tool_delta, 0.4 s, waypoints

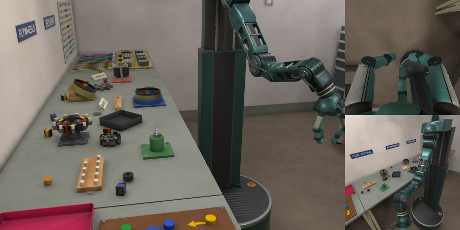R 514 473 1042, 0 100 0, -89 0 46, 34, tips 0 -25 152, 22 13 152, -22 13 153. Base. Camera 1321, -1 34 94, 100 2 0

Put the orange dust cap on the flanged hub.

R502500501500500500501t500500500i501500500m500500499 B564493379
